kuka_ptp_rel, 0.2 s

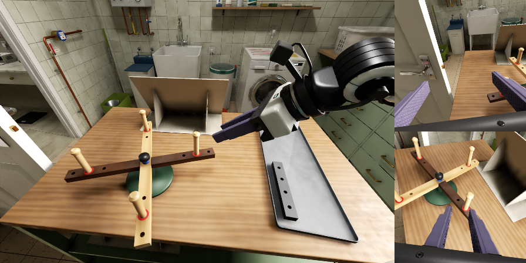R joints 132 78 -113 139 -89 55 26, 423 -177 253, 55 44 -71, 63 -78 1, 34. L joints -6 61 51 134 -104 78 14, 450 397 331, 89 -16 -42, -17 -98 0, 128. Torso joints 342. Base. Camera 152 -25 502, 74 -23 -63, -30 -95 0

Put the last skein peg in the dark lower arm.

END
